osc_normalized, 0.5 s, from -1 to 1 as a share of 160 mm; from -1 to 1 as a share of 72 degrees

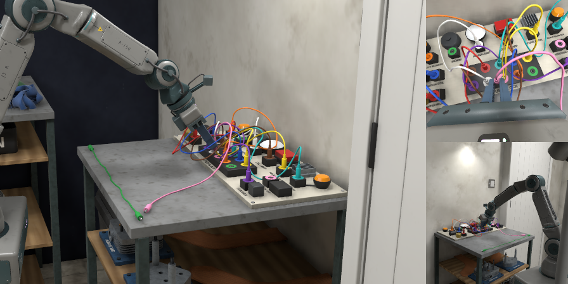R 645 126 65, 58 1 -82, 1 -100 -1, 10. Base. Camera 314 -1588 606, 18 94 -29, 98 -19 2

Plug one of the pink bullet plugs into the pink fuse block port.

[0.056, -0.103, 0.000, -0.003, -0.001, 0.099, 0.99, 0.000, 0.000, 0.000]
